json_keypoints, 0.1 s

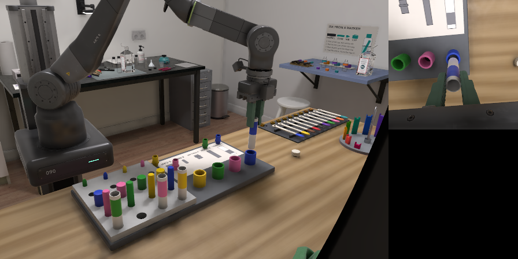R 497 433 152, 0 -1 -100, -6 100 -1, 20. Camera 1061 -174 464, -75 53 -39, 57 82 1
{"arm": {"points": [497.0, 433.9, 271.9, 497.8, 412.8, 152.1, 495.4, 453.0, 151.7]}}

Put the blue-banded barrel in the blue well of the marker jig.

{"arm": {"points": [497.2, 434.8, 266.9, 497.9, 415.4, 147.0, 495.6, 453.3, 146.8]}}
